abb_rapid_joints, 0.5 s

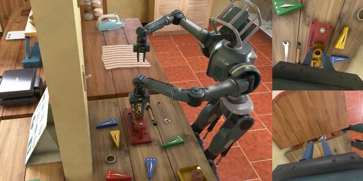R joints 122 51 -125 87 -71 82 126, 505 -335 220, 1 0 -100, -99 13 -1, 28. L joints 86 16 -80 52 81 -95 -55, 610 144 161, 0 1 -100, 100 1 0, 30. Torso joints 408. Base. Camera 876 1459 1269, -15 -80 -58, -98 18 1
T_ROB_R: MoveAbsJ [121.6,51.1,-124.8,87.0,-70.6,82.0,125.9], vmax, fine, tool0;
T_ROB_R: g_MoveTo 28.3;
T_ROB_L: MoveAbsJ [86.4,16.2,-80.1,51.7,81.2,-95.0,-54.8], vmax, fine, tool0;
T_ROB_L: g_MoveTo 29.5;
Set_torso [407.8];
Set_base [0.0,0.0,0.0];

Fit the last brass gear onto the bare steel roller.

T_ROB_R: MoveAbsJ [121.6,51.2,-124.8,87.0,-70.6,82.0,125.9], vmax, fine, tool0;
T_ROB_L: MoveAbsJ [85.3,16.4,-80.2,52.0,80.7,-94.0,-54.7], vmax, fine, tool0;
T_ROB_L: g_MoveTo 0.0;
Set_base [0.1,0.0,0.0];
